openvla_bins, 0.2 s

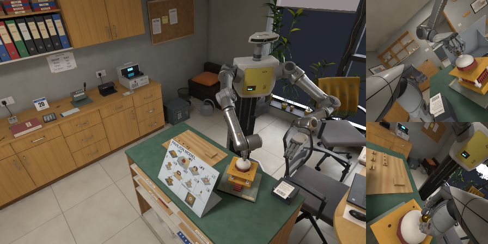R 381 212 1380, 5 83 56, 12 -56 82, 17, tips 15 30 134, 26 63 136, 6 63 135, -11 44 71. L 648 198 1354, -24 93 26, 64 -5 77, 104, tips 9 10 133, 25 -112 135, 6 -113 135, -11 -113 131. Base. Camera 1183, -5 -83 -56

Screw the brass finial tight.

129 128 128 128 148 142 29 128 128 128 128 125 128 128 127 128 128 128 128 128 128 128 128 128 128 255 128 128 128 128 128 128 128 128 128 128 128 128 128 128 128
